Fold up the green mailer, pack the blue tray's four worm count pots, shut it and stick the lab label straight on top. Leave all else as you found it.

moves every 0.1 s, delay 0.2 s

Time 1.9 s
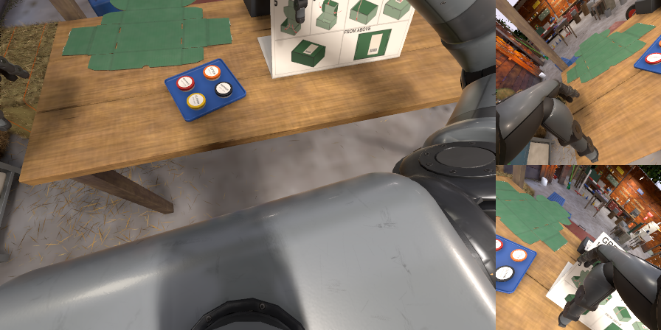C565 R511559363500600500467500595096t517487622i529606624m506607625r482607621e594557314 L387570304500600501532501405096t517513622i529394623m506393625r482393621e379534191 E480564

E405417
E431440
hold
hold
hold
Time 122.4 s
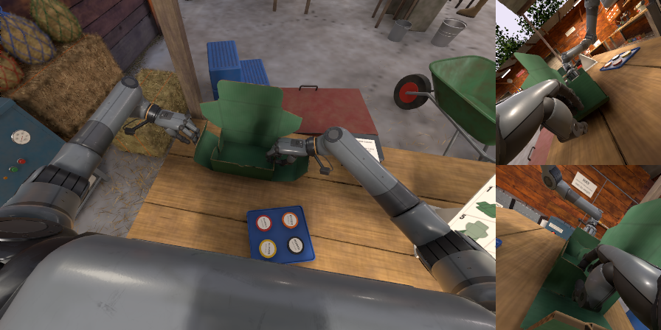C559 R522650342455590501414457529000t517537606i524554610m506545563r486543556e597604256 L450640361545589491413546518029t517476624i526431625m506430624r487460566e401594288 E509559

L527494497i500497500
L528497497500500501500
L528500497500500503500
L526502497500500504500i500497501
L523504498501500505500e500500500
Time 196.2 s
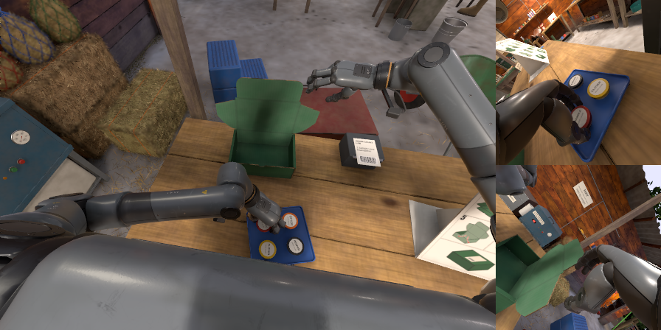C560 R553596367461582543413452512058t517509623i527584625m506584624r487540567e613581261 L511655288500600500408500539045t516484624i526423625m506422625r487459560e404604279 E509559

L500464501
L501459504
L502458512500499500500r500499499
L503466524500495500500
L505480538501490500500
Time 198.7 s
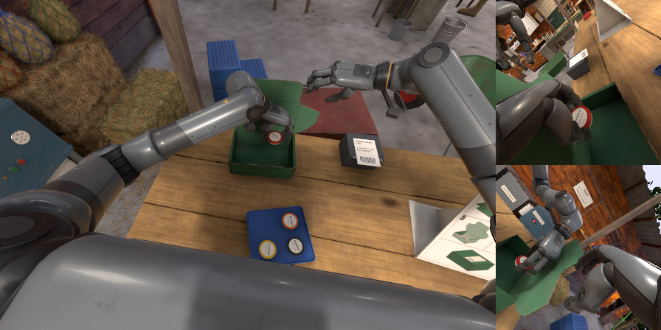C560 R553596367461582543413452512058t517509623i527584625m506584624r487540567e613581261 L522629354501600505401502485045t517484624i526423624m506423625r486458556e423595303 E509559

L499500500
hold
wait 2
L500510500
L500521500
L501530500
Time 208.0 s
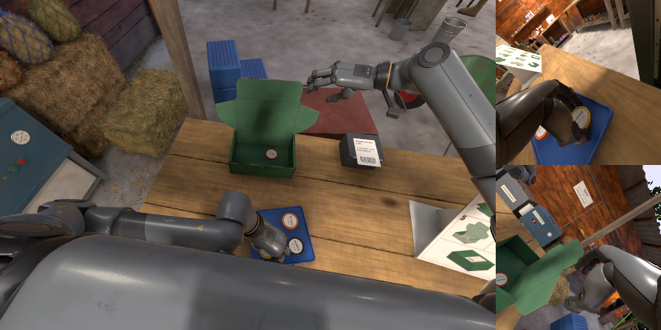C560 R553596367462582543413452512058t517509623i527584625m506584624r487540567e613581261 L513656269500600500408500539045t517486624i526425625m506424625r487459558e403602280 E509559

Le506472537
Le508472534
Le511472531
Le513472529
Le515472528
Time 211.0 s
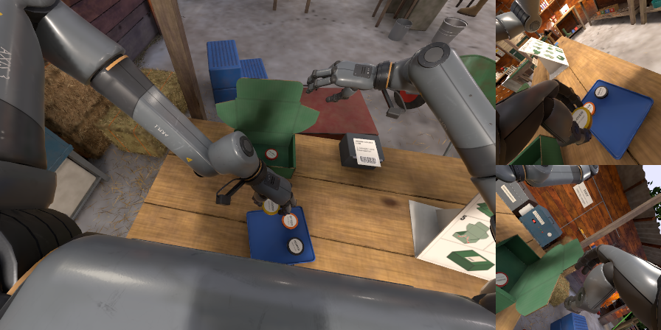C560 R553596367461582543413452512058t517509623i527584625m506584624r487540567e613581260 L516630298500600500403500524044t517486624i526426624m506424625r487458557e429522317 E509559

L505499552501492500500
L505499552500492500500
L506499552500492500500
L505499546501493500500
L504499538501494500500
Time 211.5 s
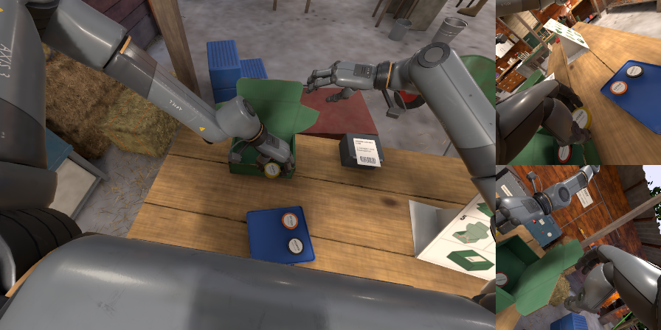C560 R553596367462582543413452512058t517509623i527584625m506584624r487540567e613581261 L519629330500600500400500508044t517486624i526426624m506424625r487458557e432522318 E509559

L503499527501496500500
L502499517500497500500
L500500509
L500500503
hold
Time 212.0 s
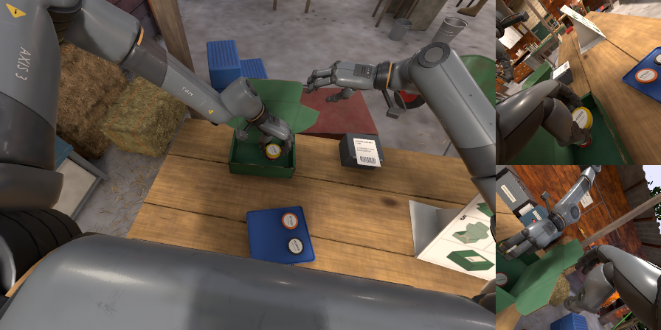C560 R553596367462582543413452512058t517509623i527584625m506584624r487540567e613581261 L521629341500600500400500502044t517486624i526426624m506424625r487458557e436523319 E509559

hold
L500502499
L500513499
L500527498
L499538498
L499542498
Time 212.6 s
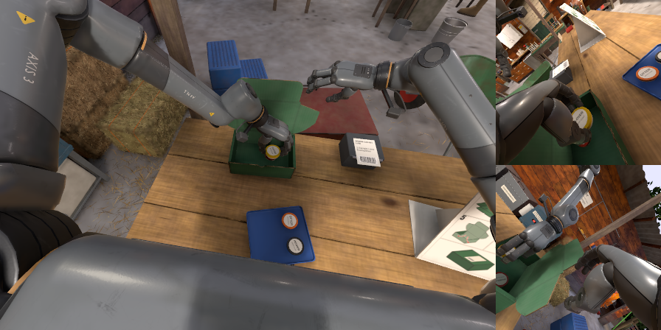C560 R553596367461582543413452512058t517509623i527584625m506584624r487540567e613581261 L521637340500600500400500502044t517486624i526426624m506424625r487458557e436528320 E509559

L500536498
L500528498
L500521499
L500516500
L500509505
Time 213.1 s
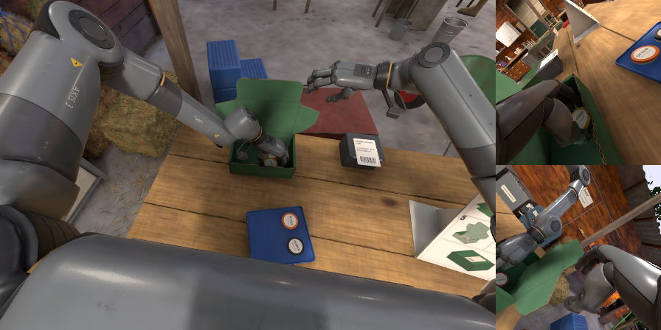C560 R553596367462582543413452512058t517509623i527584625m506584624r487540567e613581261 L521653340500600500400500502044t517486624i526426624m506424625r487458557e436544323 E509559

L501503509t501492499i500503500m500505499r500499500
L501500507t500497500i500501500m500502500r500499500
Lt500501500i500499500m500499500r500501500
Lt500501500i500499500m500499500r500501500
Lt500502500i500498500m500498500
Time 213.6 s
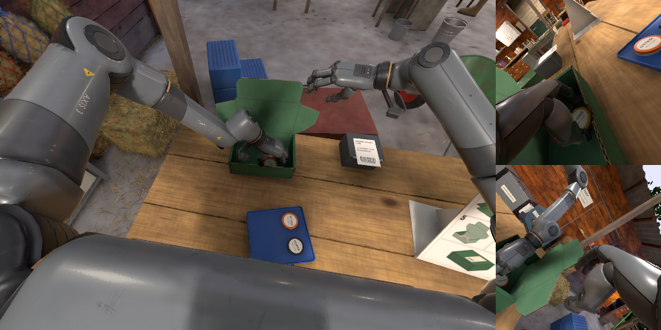C560 R553596367461582543413452512058t517509623i527584625m506584624r487540567e613581261 L521655342500600500400500502047t517487624i526425625m506423625r487458557e437546323 E509559

Lt500502500i500497500m500497500
Lt500505500i501493500m500494500r500500502
Lt500502500r500501505
Lr500501505
Lt500499500r500501506
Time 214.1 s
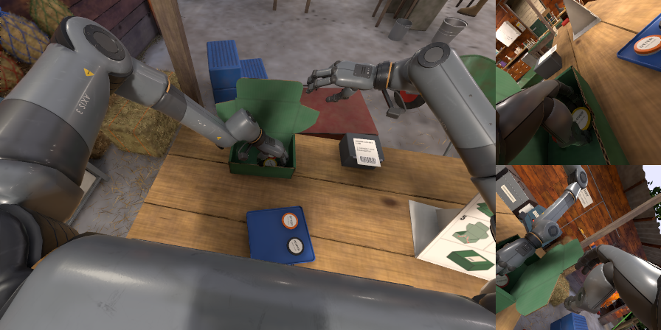C560 R553596367461582543413452512058t517509623i527584625m506584624r487540567e613581261 L521655342500600500400500502056t517491624i527418625m506418625r487459559e437546323 E509559

Lr500501505
hold
Lr500500502
Lr500500501
hold
L500498500r500500501
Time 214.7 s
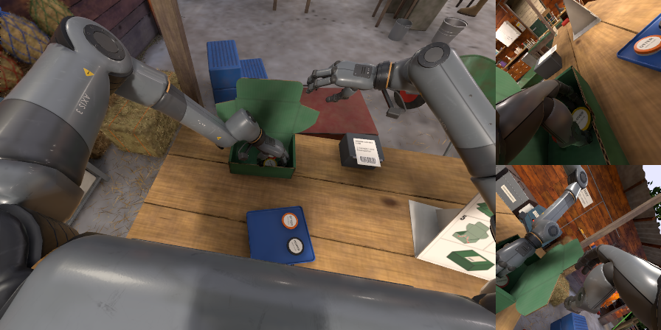C560 R553596367461582543413452512058t517509623i527584625m506584624r487540567e613581261 L521655342500600500400500502056t517490624i527417625m506417625r487460566e437546323 E509559

L500486500
L500471500i500499500
L500457500
L500451499t500501500i500498500m500498500
L502457492500504500500
L504470482500508500500i500499500
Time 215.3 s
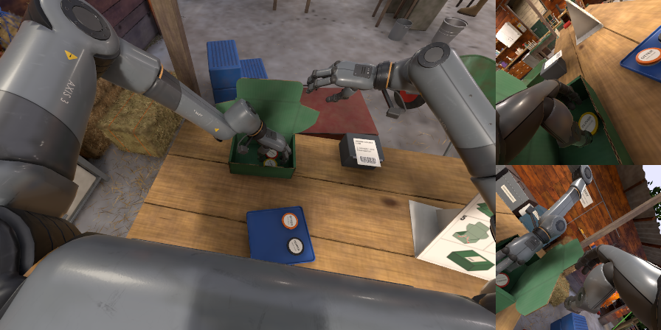C560 R553596367461582543413452512058t517509623i527584625m506584624r487540567e613581261 L521641342500600500400500502057t517490624i527417625m506417625r487460567e436531321 E509559

L506489471500513500500e502489497
L508504462499517500500e507503502
L509512458499519500500e511508504
L510513458500519500500e514508504
L511513457500518500500e516510504
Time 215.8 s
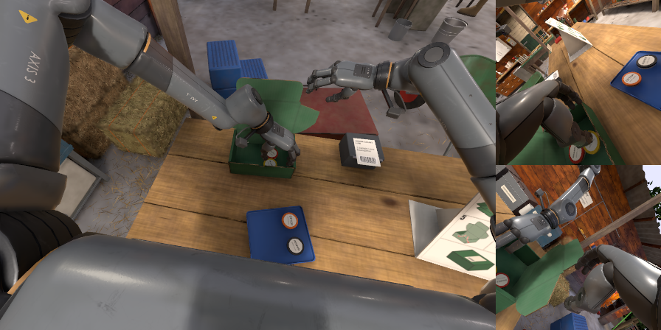C560 R553596367461582543413452512058t517509623i527584625m506584624r487540567e613581261 L524633326500600500404500528059t517491624i527415625m506415625r487460567e439526320 E509559

L510512457500518500500
L509512458499519500500
L509512458499519500500
L510511460500518500500
L509510463500516500500
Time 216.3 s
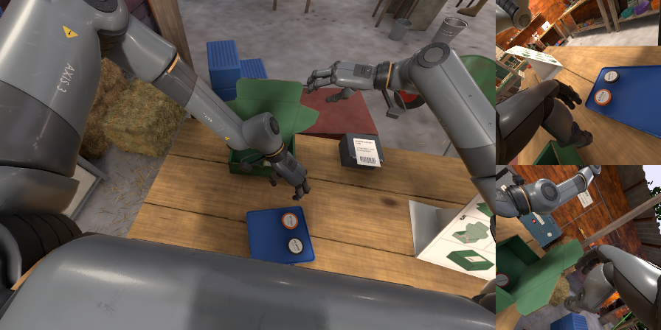C560 R553596367462582543413452512058t517509623i527584625m506584624r487540567e613581261 L529640303500600500419500559059t517491624i527415625m506415625r487460567e450531321 E509559

L506508473500511500500
L503505484500507500500
L501502493
hold
hold
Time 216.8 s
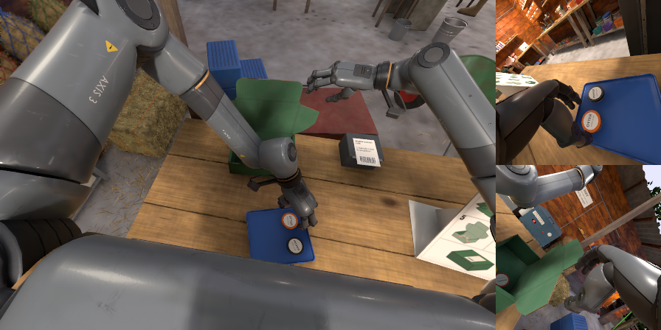C560 R553596367461582543413452512058t517509623i527584625m506584624r487540567e613581261 L532644290500600500432499573059t517491624i527415625m506415625r487460567e458533321 E509559

hold
L500510499
L501519498
L500521498
L500518499
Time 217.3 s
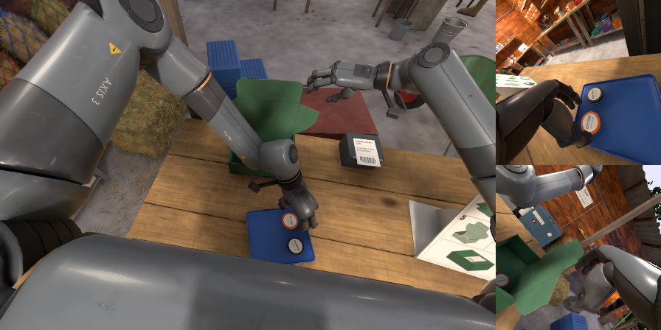C560 R553596367461582543413452512058t517509623i527584625m506584624r487540567e613581261 L532648290500600500432500573059t517491624i527415625m506415625r487460567e459537322 E509559

L500516500
L500514499
L500508499
hold
hold
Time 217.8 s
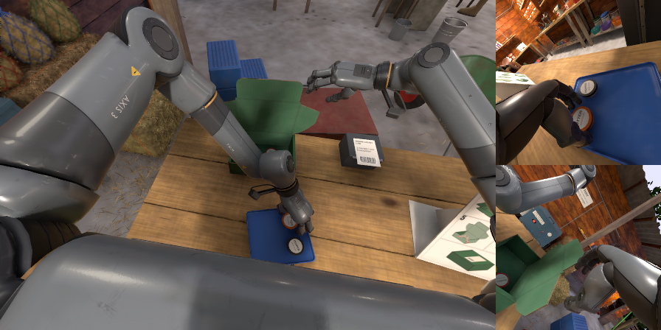C560 R553596367461582543413452512058t517509623i527584625m506584624r487540567e613581261 L532656289500600500432500573059t517491624i527415625m506415625r487460567e460544322 E509559

Lt500497500i500503500m500503500
Lt500495500i500505500m500505500
Lm500505500
Lt500496500i500505500m500505500
Lt500496500i500505500m500505500
Li500505500m500505500
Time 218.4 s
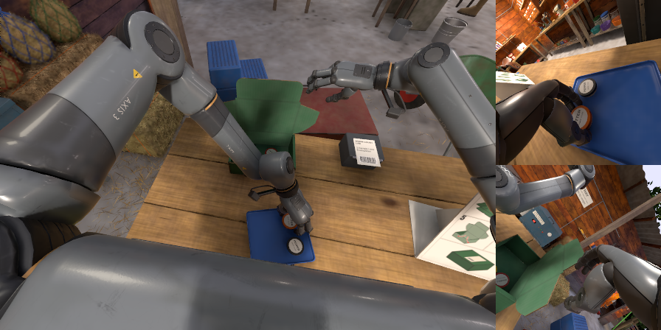C560 R553596367461582543413452512058t517509623i527584625m506584624r487540567e613581261 L532656289500600500432500573048t517486624i526421625m506420625r487460567e460544322 E509559

Lt500501500i500501500m500505500
Lt500497500i500501500m500501500
Lt500492499i500502500m500502499r500500498
Lt501487498i500505499m500503498r500500497
Lt501489499m500504499
Lt501489499i499507499m500506499r500500497
Lr500500497
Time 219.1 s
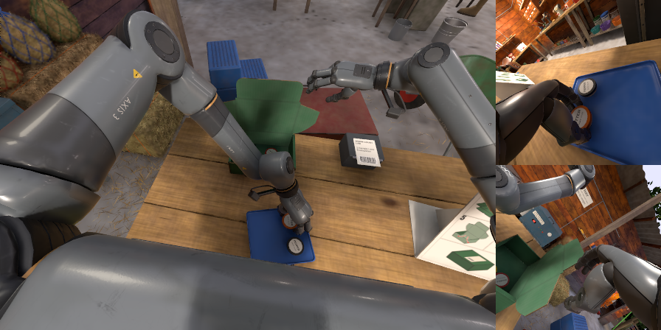C560 R553596367461582543413452512058t517509623i527584625m506584624r487540567e613581261 L532656289500600500432500573045t517484623i526423625m506422624r487460565e460544322 E509559

Lr500500497
Lr500500497
L500498500
L500488500r500499497
L500476500
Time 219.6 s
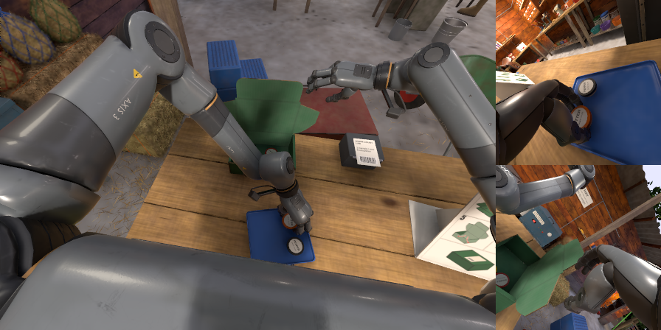C560 R553596367461582543413452512058t517509623i527584625m506584624r487540567e613581261 L532656289500600500432500573045t517485624i526424625m506423624r487460560e460544322 E509559

L500465500
L499459501r500499498
L496459509500498500500
L493463516500495500500
L489475525500490500500
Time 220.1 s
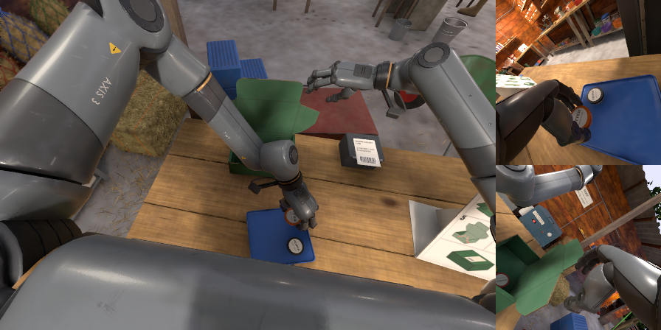C560 R553596367461582543413452512058t517509623i527584625m506584624r487540567e613581261 L532639290500600501432500573045t517485624i526424625m506423624r487458557e456528320 E509559

L485488533500485500500
L482496539500482499500
L481499540501482499500
L480499541501482500500
L481499541501483500500
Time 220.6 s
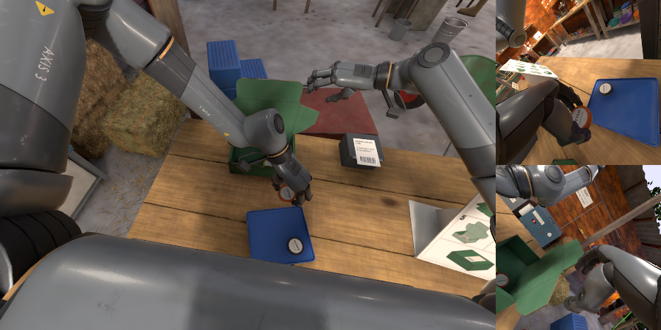C560 R553596367461582543413452512058t517509623i527584625m506584624r487540567e613581261 L525630306501600501416500554045t517485624i526424625m506423624r487458556e441522319 E509559

L482499542501483500500
L482500542501482500500
L481499541501482500500
L481499541501482500500
L481499541501482500500
